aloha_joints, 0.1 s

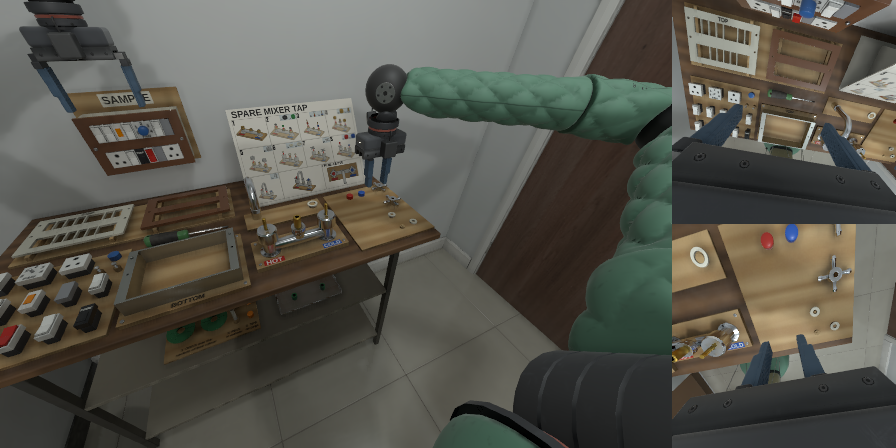R joints 119 68 -108 122 104 -92 52, 621 -353 989, 0 1 -100, 1 -100 -1, 35. L joints 122 36 -104 86 -65 98 -132, 827 185 1176, 0 0 -100, 0 -100 0, 110. Torso joints 523. Base. Head -23 38. Camera 141 -36 1294, 72 -31 -62, -39 -92 0
[2.132, 0.630, -1.811, 1.497, -1.137, 1.702, -2.299, 1.00, 2.074, 1.183, -1.880, 2.137, 1.810, -1.600, 0.914, 0.32, 0.523, 0.000, 0.000, 0.000, -0.402, 0.663]

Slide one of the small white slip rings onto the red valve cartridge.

[2.132, 0.630, -1.811, 1.497, -1.137, 1.702, -2.300, 1.00, 2.033, 1.256, -1.890, 2.122, 1.748, -1.599, 0.831, 0.32, 0.523, 0.000, 0.000, 0.000, -0.401, 0.663]
